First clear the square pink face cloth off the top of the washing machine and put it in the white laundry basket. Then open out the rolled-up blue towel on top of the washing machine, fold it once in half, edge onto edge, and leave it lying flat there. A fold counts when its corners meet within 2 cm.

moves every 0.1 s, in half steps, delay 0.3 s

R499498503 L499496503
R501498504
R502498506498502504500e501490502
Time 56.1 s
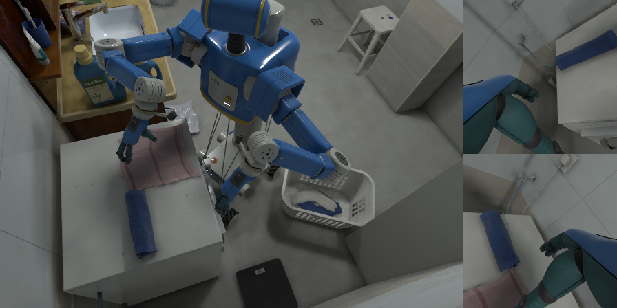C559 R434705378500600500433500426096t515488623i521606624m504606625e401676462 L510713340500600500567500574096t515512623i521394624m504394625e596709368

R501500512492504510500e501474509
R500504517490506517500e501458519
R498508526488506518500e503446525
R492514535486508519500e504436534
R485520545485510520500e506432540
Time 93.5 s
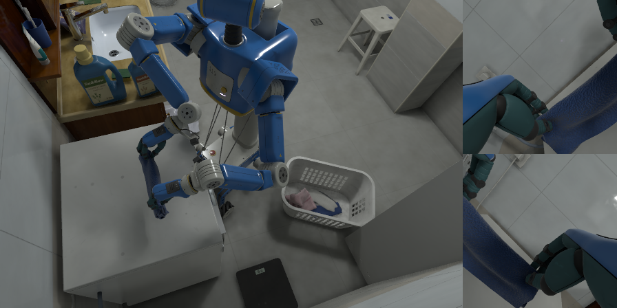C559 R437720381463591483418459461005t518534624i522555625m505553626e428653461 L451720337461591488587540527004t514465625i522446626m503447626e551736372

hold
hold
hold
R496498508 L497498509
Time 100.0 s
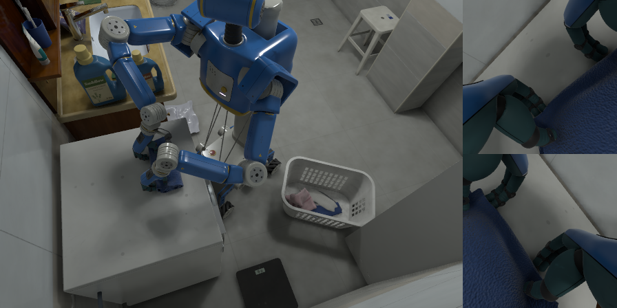C559 R428757404516598510416519449028t515523625i521566625m504566625e403668478 L440756370518598506594481529029t515479625i521435625m504435625e530737374

Rt500507499i500495500m500495500 Li500505500m500505500
Rt500506500i500495500m500495500 Li500505500m500505500
Rt500505500i500495500m500495500 Li500506500m500505500
Rt500506500i500494500m500495500 Li500506500m500506500
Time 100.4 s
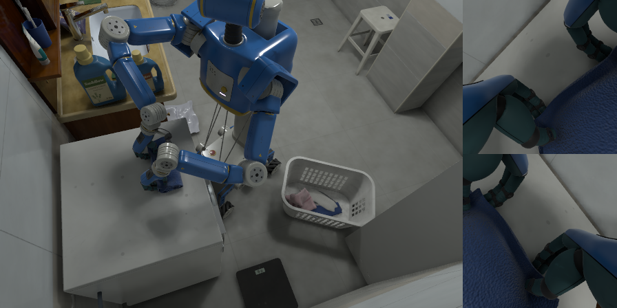C559 R428757404516598510416519449017t515528625i521559625m504560625e403668478 L440756370518598506594481529023t515479624i521441626m504441625e530737374

Rt500508499i500494500m500495500 Li500506499m500506499
Rt500508499i500494499m500495500 Li500507498m500506499
Rt500503499i500493498m500495500 Lm500506499
Rm500495500 Lt501491499m500502499
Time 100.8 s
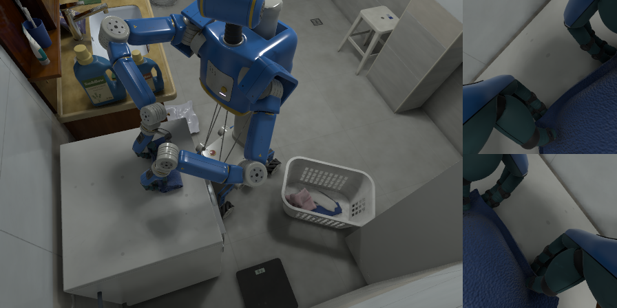C559 R428757404516598510416519449008t515531625i521554626m504554625e403668478 L440756370518598506594481529017t515479624i521447626m504446626e530737374

Rt501516496i499491497m500497498 Lt502478496i499510496m500505497
Rt503528490i498484493m500494495 Lt503468490i498517492m501508495
Rt504537484i497478489m501491493 Lt503468489i497518491m501510495
Rm501490494 Lt503469488i497518490
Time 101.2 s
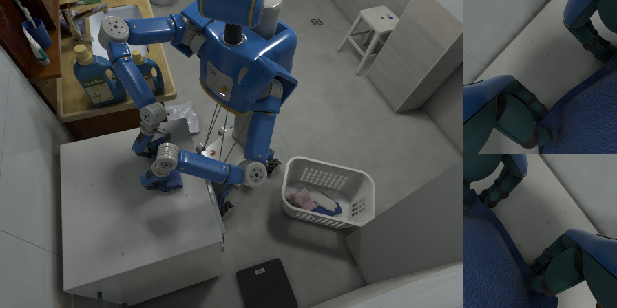C559 R427757404516598510416519449004t515530625i522550626m504549626e403668478 L440757370518598506594481529010t515477624i521452624m504451625e530737374

Lm499510495
Lt503468488i497518490
Lm498511495
hold
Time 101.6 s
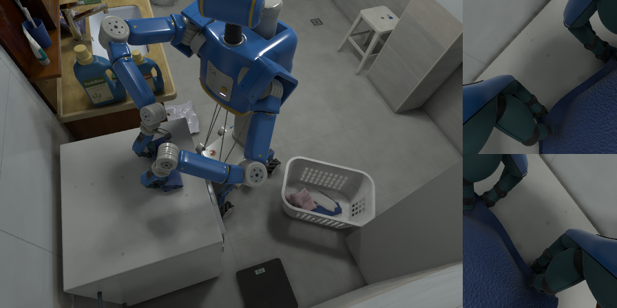C559 R427757404516598510416519449002t515533625i521550626m505551625e403668478 L440756370518598506594481529003t516472624i521455624m507453624e530737374

Lt503467487
R502496503499500503500 L502496503498500501500
R513468505494500512500 L511470505497500509500
R528438509488500518500e523450498 L522442507493500522500
R537416511484500523500 L531420510492500527500
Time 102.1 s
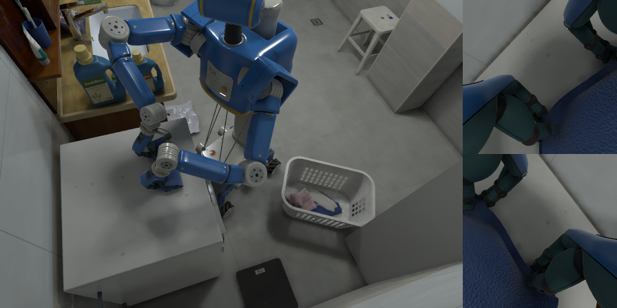C559 R427757404516598510416519449002t515534625i521550626m504551625e403668478 L440756370518598506594481529003t516472624i521455624m506453625e530737374

R538410513484500526500 L534412513491500528500
R536408514483500529500 L531408513492500530500
R534406513485500527500m501489494 L530406511490500531500
R531404513485500527500 L531404510490500531500
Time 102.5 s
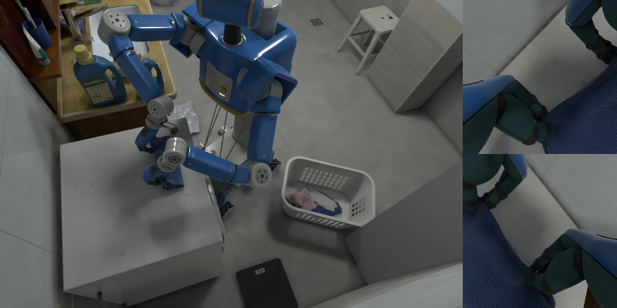C559 R431747405506600503415506448001t515534625i521550626m504551625e406660478 L443747370506600502595494530002t516471624i521454624m506453626e536737373

R534400513483500529500 L532402512490500531500
R534402513482500530500 L534400513490500531500
R531408513484500526500 L529406514491500528500e512496499
R518442509490500517500 L518442509495500518500
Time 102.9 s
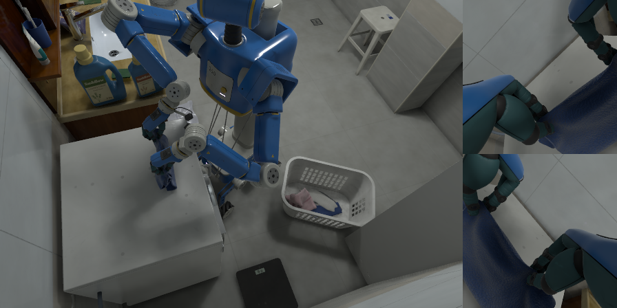C559 R438727407485599491416483449001t516534625i521551626m508551626e415647479 L449728372483598495594518529002t516470624i521454624m506453626e544736372

R505478507 L506480505m499512493
hold
L496498501
hold
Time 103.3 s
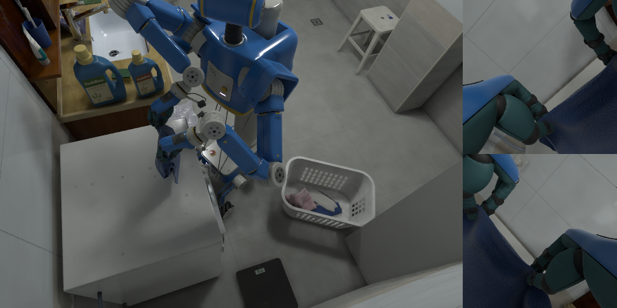C559 R443710409468593480421463452001t516535624i521551626m509551626e423636481 L454710374464593489588537528002t516470624i521454624m506452626e547735371

L501496504498500501500
hold
R501496504
hold
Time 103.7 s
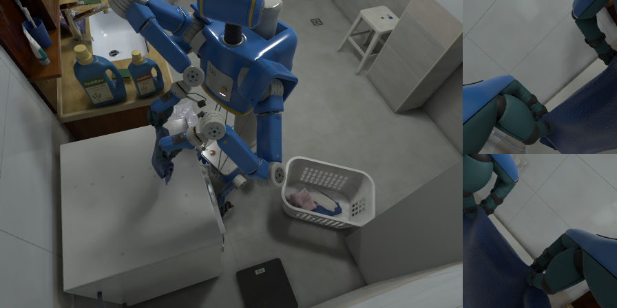C559 R443710409468593480421463452001t516535624i521551626m509551626e423636481 L454710374464593489588537528002t516470624i521454624m505452626e547734371

hold
hold
hold
hold
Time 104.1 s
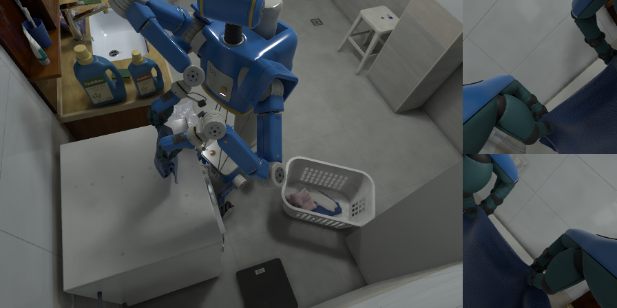C559 R443710409468593481421463452001t516535624i521551626m509551626e423636481 L454710374464593489588538528002t516470624i521454624m505452626e547735372

hold
hold
hold
hold
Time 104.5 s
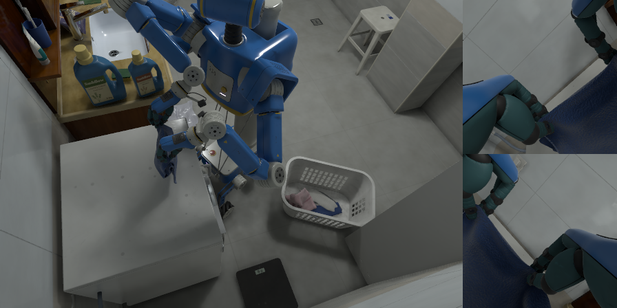C559 R443709409468593481421463452001t516535624i521551626m509551626e423636481 L454710374464593489588538528002t516470624i521454624m505452626e547735372

hold
hold
hold
hold
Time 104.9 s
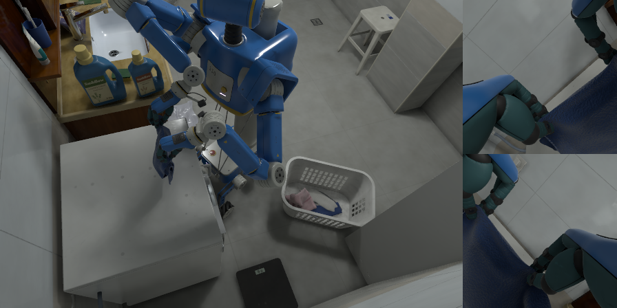C559 R443709409468593481421463452001t516535624i521551626m509551626e423636481 L454710374464593489588538528002t516470624i521454624m505452626e547735372

R481538496498500504500 L481536496499500503500
R460576489497500507500e490536468 L460576489497500507500
R444586483496500505500 L444586483497500507500
R436572481496500505500 L436572481497500507500
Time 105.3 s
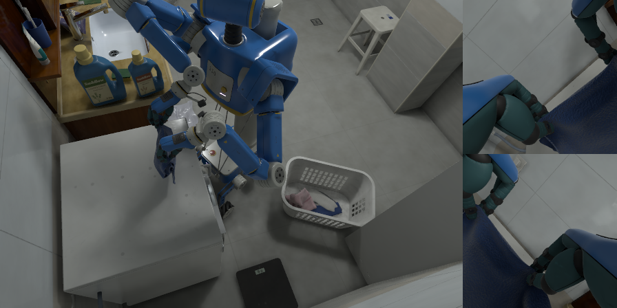C559 R443709409468593481421463452001t516535624i521551626m509551626e423636481 L454710374464593489588538528002t516470624i521454624m505452626e547735372

R433560483496500505500 L433560483
R430552483496500505500 L431554485498500504500
R430546483 L430546483498500504500
R430544483 L431544482
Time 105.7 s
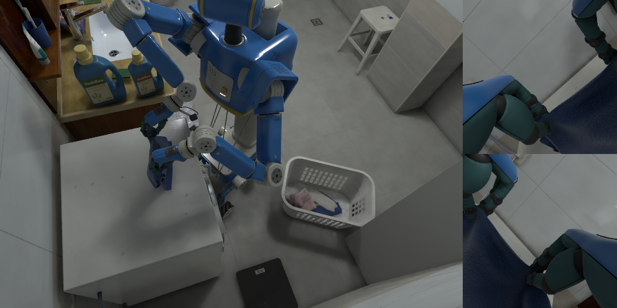C559 R434724405465591479422459453001t516535624i521551626m509551626e420645475 L445724370461591488587541528002t516470624i521454624m505452626e547745378

R435544484 L436542481t503468487
R443544484 L443542484500500500500
R458544488501500497500 L457544491501500497500
R471542493501500494500t503532486 L472542495501500494500t503469488m500511493
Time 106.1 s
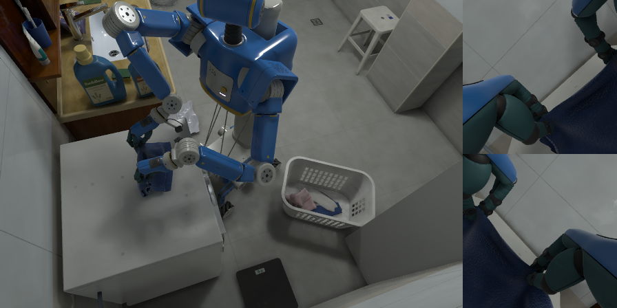C559 R418736401462590478423456453001t516535624i521552626m509552626e414653474 L428737366459590487586543527002t516470624i521454624m505452626e539748381

R487526499502498496500t501521492i499491496m496497497 L486526497t502479493i499507496m499501496
R497508502t500498499i500509500m496513500 Lt500500499i500485502m499480502
R502496503500500500500t499481500i500525499m497525499 Lt499515500i501470501m500473501
R502496503t499476500i499524499m498523499 Lt499520501i500474501m500472500
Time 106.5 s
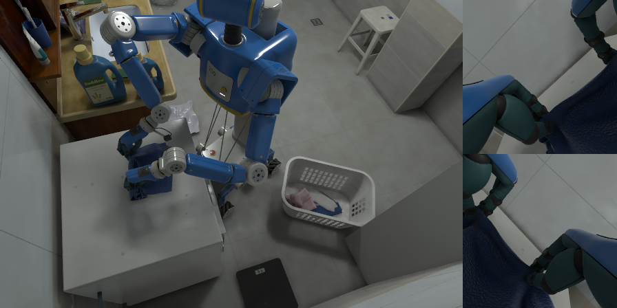C559 R408747398464591479422459453001t516535624i521552626m509552626e410660474 L419747363461591488587541527002t516470624i521454624m505452626e533750383

Ri499520499 Lt500516501i499480499m500485498
Rt500492500i500508500m499507500 Lt500507500m500493499
hold
Rm500501500 Li500499500
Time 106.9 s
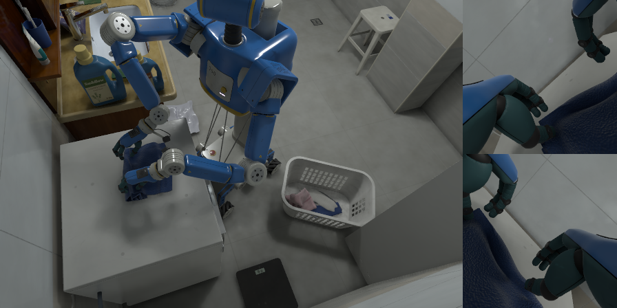C559 R407748398465591479422459452035t515522624i521572626m505573625e409661474 L418748363461591488587541527036t515479624i522429626m504427626e532750383

Rt500501500
R501492502 L502492503
R505464504503500493500 L505466504501500494500
R511438505506500488500 L509438506504500488500
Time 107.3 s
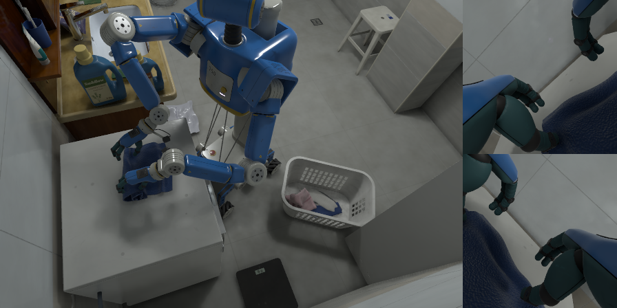C559 R407748397465591479422459452051t515514624i521580626m504579625e409661474 L418748362461591488587541527051t515486624i521420625m504421625e533750383

R517432515507502485500 L520430511506500484500
R528444522509504484500 L530442516505500482500t500499500
R542468536512506482500 L545468520505500479500
R555490547512510479500e508478512 L561490526508500477500
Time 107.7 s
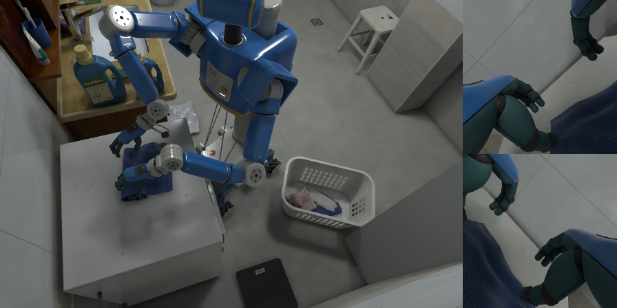C559 R409740398470594482420465451050t515514624i521580626m504579625e409656477 L420741363466594490589535528051t515486624i521421625m504421625e530746380

R563504556511512478500 L572504530507500475500
R562510554510512479500 L571510529507500475500
R541506538508508487500 L545506520
L516500509503500493500
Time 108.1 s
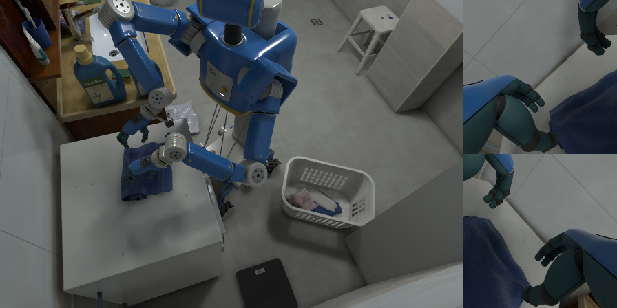C559 R419735406483598491413480454050t515514624i521580626m504579625e410649482 L431736367481598494593520530050t515486624i521421625m504421625e531740375

hold
R498500501 L498498501
hold
R509514503501502497500i500499499 L507514503501502497500i500501500m500501500
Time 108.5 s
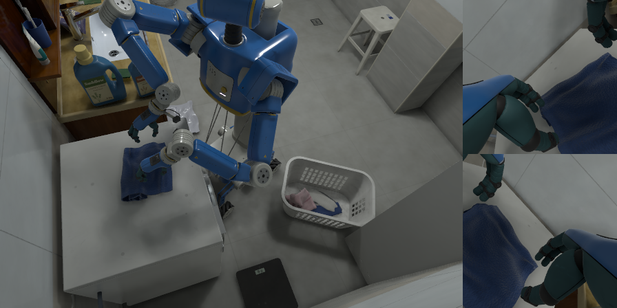C559 R426737413490599495410489457050t515514624i521580626m504579625e410648483 L439737371490599497595511530050t515486624i521421625m504421625e535739374

R523542501503506493500 L513542501501506494500
R532562500505508489500t500503500i500498500m500499500 L519562499503508491500t500499500
R533566499505508489500t501507500i500496500m500498500 L518566497503508491500
R527558501502506492500t500501500i500500501m500499500 L514558500502506492500
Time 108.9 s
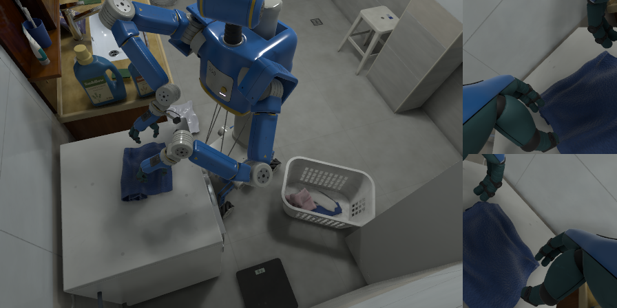C559 R428739413491600496410491458049t515514624i521579625m504579625e410649482 L440740371492600498595509529050t515486624i521421625m504421625e535739374

R518548502501504494500t500498500i500501500 L511548502501504494500
R509540503 L507538503499504496500
R505534504 L502532503
R502524503 L499524503500500500500
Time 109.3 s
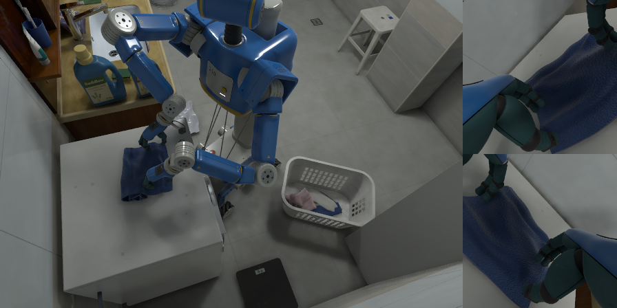C559 R433752412497600499407497463043t515518624i521576625m504578625e411658474 L443752370497600500597503524049t515485624i521421625m504421625e541743377

R501516504 L499512503
R499516503502500496500t500505500i500496500m500496500 Lt501495500i500505500m500505500
hold
Lm500505500
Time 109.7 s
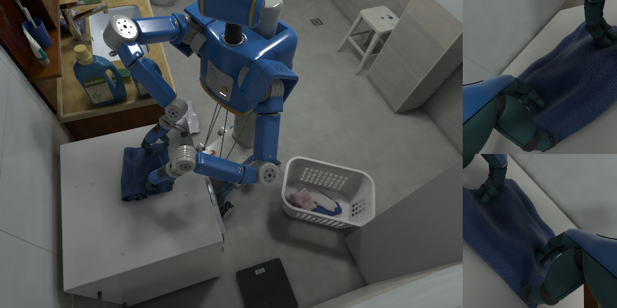C559 R435757412497600499407497463048t515515624i521579625m504578625e412662470 L444758370498600499597502523048t515485624i521422625m504422625e543746378

Rt500504500i500496501m500496501 Li500504500m500505500
Rt500504500i500496501m500496501 Lt501496500i500504500m500505500
Rm500496500 Li500504500m500505500
Rt500503500i500495500m500495500 Lt501501500i500504500m500504500
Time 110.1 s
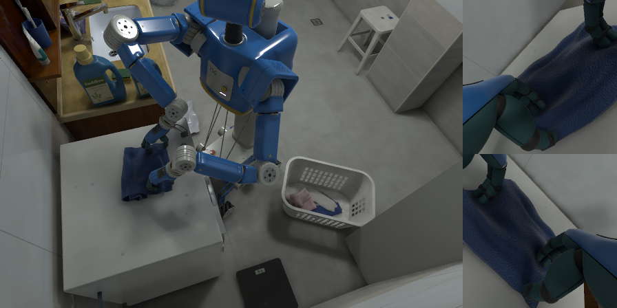C559 R435757412497600498407496464042t515520624i521578625m504576625e412662470 L444758370498600499597502523042t514483624i521426625m504426625e543746378

Rt500503500m500495500 Li500504500m500504500
Rt500503500i500499500m500495500 Li500504500m500504500
Rt500504500m500494500 Li500504500m500504500
Rm500499500 Li500504500m500504500
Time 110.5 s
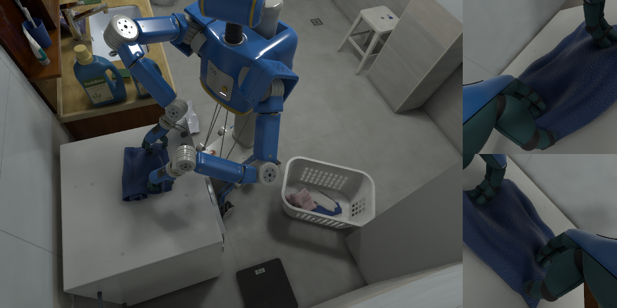C559 R434757412497600498407496464036t515524624i521576625m504573625e412662470 L444758370498600499597502523037t514482624i521430625m504432625e543746378

Rt500504500 Li500504500m500504500
Rt500504500 Li500504500m500504500
Li500504500m500499500
Rt500503500i501500500 Li500504500
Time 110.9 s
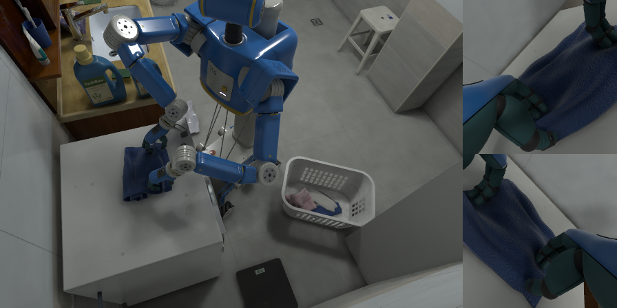C559 R434757412497600498407496464032t516527624i521576625m504572626e412662470 L444758370498600499597502523033t514483624i521435625m504436625e543746378

Rt499503500 Li500504500m500497501
Li500505500
Rt500503500i500501501 Li500505500
Rt500504500 Li500505500
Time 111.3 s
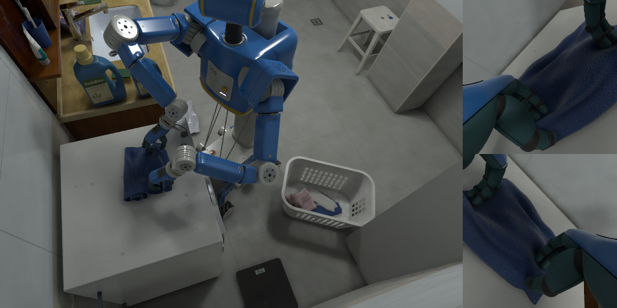C559 R435757412497600498407496464029t516531624i521577625m504573626e412662470 L444758370498600499597502523030t514483624i521438625m504438624e543746378

Li500506500
Rt500504500i500501500 Li500506500
Rt500504500 Lt501492500i500505498m500501500
Rt500504500 Lt502480497i499512495m500506499
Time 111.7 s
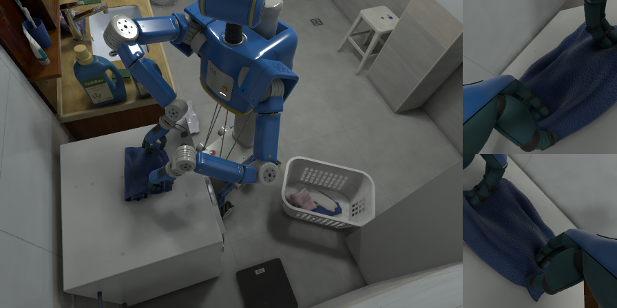C559 R435757412497600498407496464025t515535625i521577625m504573626e412662470 L444758370498600499597502523028t514483624i521443626m504437625e543746378

Rt500504500 Lt503469492i498517491m500509497
Rt500504500 Lt503469490i498518491m500509497
Rt500505500m500499500 Lt503475491i497516493m500507498
Rt500506500
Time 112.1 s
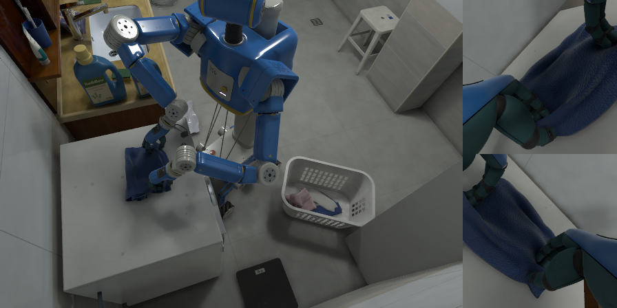C559 R435757412497600498407496464021t515539625i521578625m504573626e412662470 L444758370498600500597502523012t515473623i521451624m504441624e543746378

Lt503475491i497518492m501505499
Rt499504500 Lt503473490i497519491m501505499
Rt500511496i500491500m501493499 Lt504471489i497520490m500506499
Rt502522490i500484498m501489497 Lt504470489m500506499
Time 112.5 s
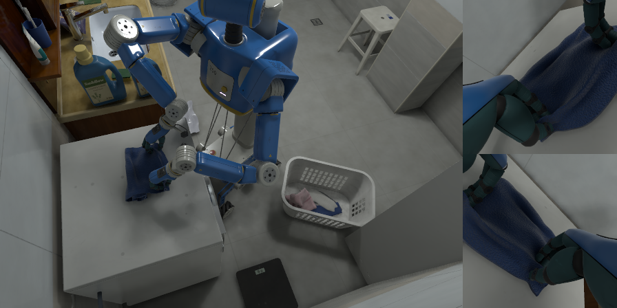C559 R435757412497600498407496464017t516544625i521578625m504573626e412662470 L444759371498600500597502523004t515469623i521453624m504449622e543746379

Rt504529484i500478495m501486496 Lt504468488m500506498
Rt503524487i499480495 Lm500506498
Rm500489497
Lt504467487
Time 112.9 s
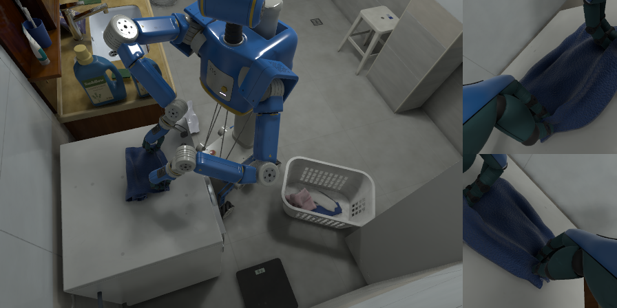C559 R434757412497600498407496464002t516554622i521573625m504570625e412662470 L444758370498600500597502523002t515470624i521454624m504452622e543746379

Lm501506497
hold
Ri500482496
R503498505503498501500 L506492501499498503500
R508466504498494511500e517468500 L515462504497494514500
R511434505494492519500e528448505 L525430507494490523500
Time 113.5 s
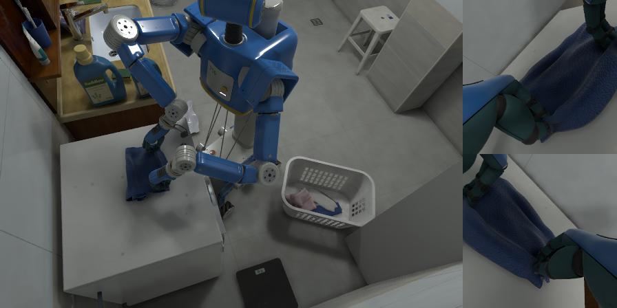C559 R435757412497600498407497464001t515555622i520572624m504570625e412662470 L444758370498600500597502523001t515470624i521453624m503453623e543746378

R513412505490492521500t503524487m500488496e528440512 L528410512493490525500t504467487
R515400507489494522500i500483495 L525398515491494526500
R511396509490496524500 L515396511491498526500e505490494
R508394509490498524500m501488496 L510394508493498525500m502507497e496488491
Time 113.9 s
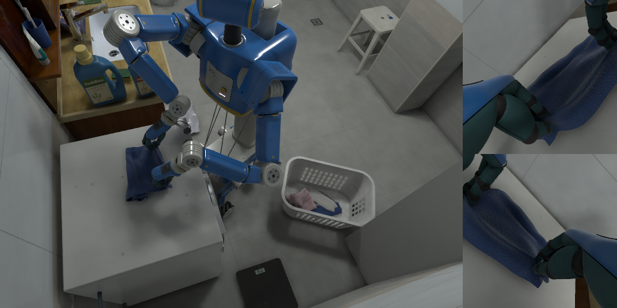C559 R435749412488599495409487460000t516554622i521570625m504569625e415656470 L447749371488599497595513528001t515469624i521453625m503453623e547746379

R510390508490500524500 L510390508493500525500
R510390508490500524500 L510390508493500525500
R511390509488500525500i499482495 L511388509491500526500
R508412509489500520500 L508412509493500522500
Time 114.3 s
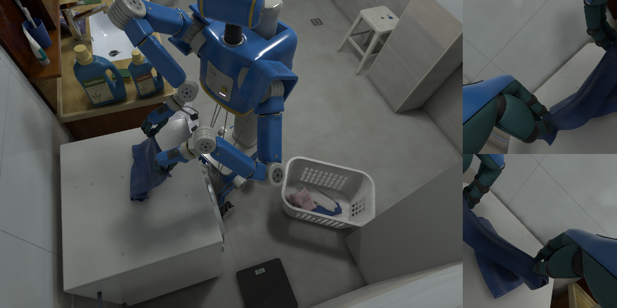C559 R437727413471595487414468459000t516555622i521571625m504569625e422643475 L450727372470595491590532529001t515468624i521452625m504452624e549744377

R503458505 L503458505m499508495
R499490503
L497498499
Lt504468486
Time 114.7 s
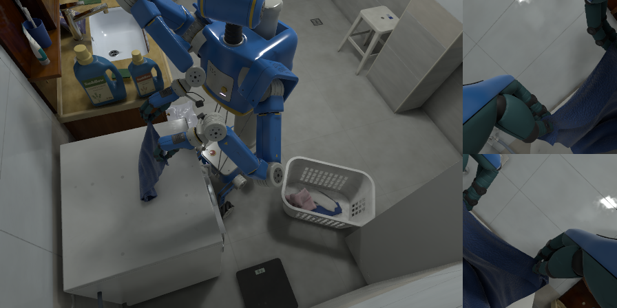C559 R439707414458588480420453462000t516555622i521571625m504569626e428632482 L451707373455588486584547526001t515468624i522452625m505452624e547739374

hold
hold
L501498504
L499498506
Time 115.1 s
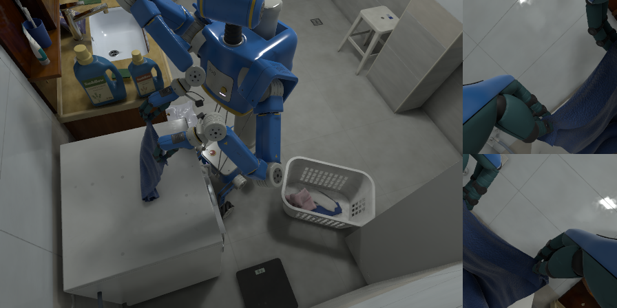C559 R438707413458588480420453462000t516555622i521571625m504569626e429631482 L451707373455588486584547526000t515468624i522451625m502453624e546738373

hold
hold
hold
hold
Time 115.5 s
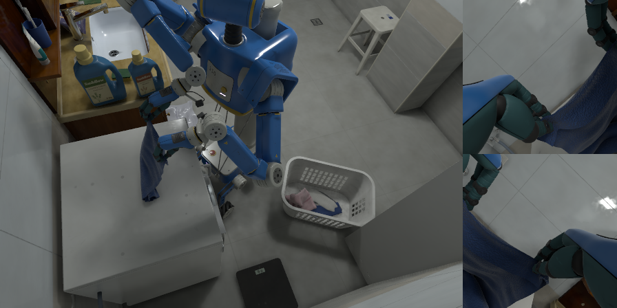C559 R439707413458588480420453462000t516555622i521571625m504569626e429631482 L451707373455588486584547526000t515468624i522451625m502453624e546738373

hold
hold
hold
hold
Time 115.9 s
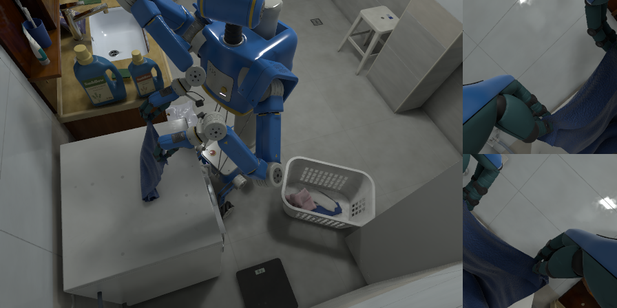C559 R439707413458588480420453462000t516555622i521571625m504569626e429631482 L451707373455588486584547526000t515468624i522451625m502453624e546738373

hold
hold
hold
R499490503499500503500 L502490503
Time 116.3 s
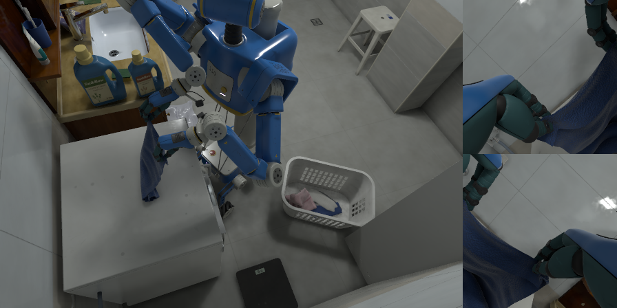C559 R439707413458588480420453462000t516555622i521571625m504569626e429632482 L451707373455588486584547526000t515468624i522451625m502453624e546738373

R503452505497500507500 L505452507497500507500
R507412510495500511500 L507412510495500511500
R510392515494500512500e524458552 L509390513495500513500
R510390515492500513500 L510388515496500515500
R512390514493500515500 L513390515496500515500
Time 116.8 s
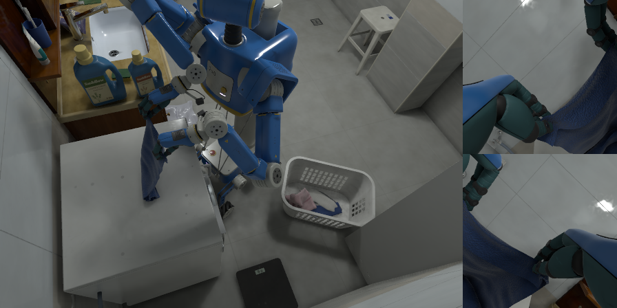C559 R439703413456587479421451462000t516555622i521571625m504569626e430630483 L451704373454587486583548526000t515468624i522451625m502453624e545737372

R516394513495500513500 L516394513495500513500e467442481
R524396513493500515500 L524394513496500515500
R530396516493500515500 L530396516496500515500
R538398520493500515500 L537398518494500516500
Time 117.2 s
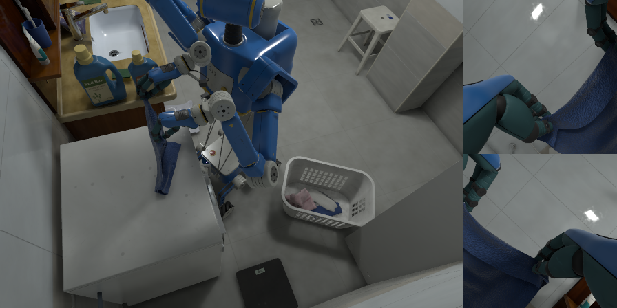C559 R441678416447581475427441465000t516555622i521571625m504569626e434622494 L454678376444581483577558524000t515467624i522451625m502453624e539724367

R543402519493500515500 L540402519494500516500
R535418515493500515500e511496502 L535416515495500513500
R521436510494500512500e489508488 L522436511496500512500
R494468502e488506494 L497466502
